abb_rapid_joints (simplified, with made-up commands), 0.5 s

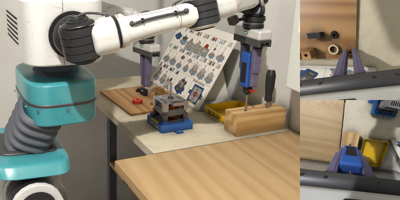R joints 102 8 -103 40 -74 92 -149, 621 -125 170, 0 0 -100, 0 100 0, 42. L joints 89 58 -100 79 -89 79 -149, 512 410 29, 0 0 -100, -18 98 0, 15. Torso joints 329. Base. Camera -267 -1302 575, 40 86 -31, 91 -42 2
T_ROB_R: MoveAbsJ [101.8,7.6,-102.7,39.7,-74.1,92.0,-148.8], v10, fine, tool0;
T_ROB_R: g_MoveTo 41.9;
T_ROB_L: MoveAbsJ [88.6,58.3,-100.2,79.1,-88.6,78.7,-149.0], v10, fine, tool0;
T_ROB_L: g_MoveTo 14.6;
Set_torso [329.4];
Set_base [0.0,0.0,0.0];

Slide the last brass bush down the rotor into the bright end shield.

T_ROB_R: MoveAbsJ [99.8,8.2,-106.0,41.8,-72.7,87.6,-148.1], v80, fine, tool0;
T_ROB_R: g_MoveTo 27.8;
T_ROB_L: g_MoveTo 0.0;
Set_base [-0.1,0.0,0.0];
